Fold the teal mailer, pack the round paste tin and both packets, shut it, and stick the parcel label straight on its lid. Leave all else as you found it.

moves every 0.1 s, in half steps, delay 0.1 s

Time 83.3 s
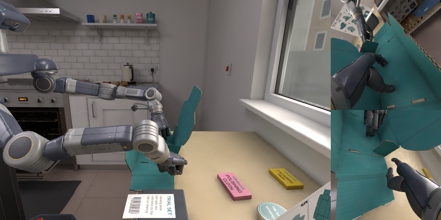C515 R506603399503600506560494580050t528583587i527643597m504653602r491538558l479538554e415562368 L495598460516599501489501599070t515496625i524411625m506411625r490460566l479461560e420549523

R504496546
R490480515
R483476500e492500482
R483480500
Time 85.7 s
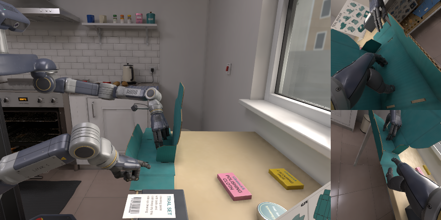C515 R467599383503600502560497580050t528583587i527643597m504653602r491538558l479538554e386580349 L494598460516599501489501599070t515496625i524411626m506411625r490460566l479461560e420549523

R404494489492496510500e446516484
R415498509493498508500
R444506547491498507500
R475508567493496508500
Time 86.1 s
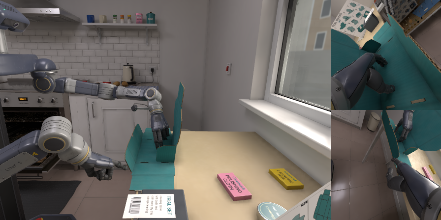C515 R447599385498600495558506581050t528583588i527643597m504653602r491538558l479538554e373586348 L494598460516599501489501599070t515496625i523411625m506411625r490460566l479461560e420549523

R509498544496498505500 Li502501501
R531488507497496503500
R541486494499490502500
R543486493497484501500 Li502502500
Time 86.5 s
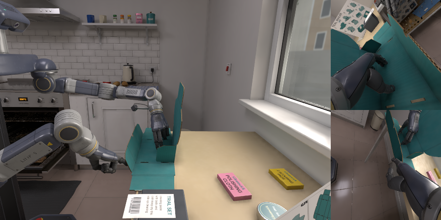C515 R450598389495600492555509583050t528583588i527643597m504653602r491538558l479538554e378584348 L494598460516599501489501599070t515496625i523411626m506411625r490460566l479461560e420549523

R544486495497482501500
R543484499497480501500m498501499 Li503502500
R539486504497480501500m497502497
R537486510498482499500m496504495
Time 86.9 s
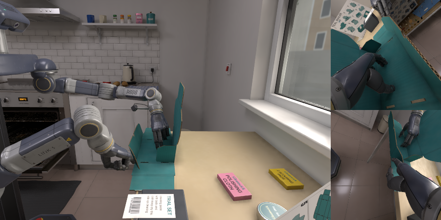C515 R460595388494599489542512590049t528583587i527643597m505652604r491538558l479538554e389576348 L494598460516599501489501599070t515496625i524411625m506411625r490460566l479461560e420549523

R538486512498482499500m496505494
R537488514496482500500m497506493e544460512 Li502501500
R533490519496480500500
R530490522496478500500m501502497
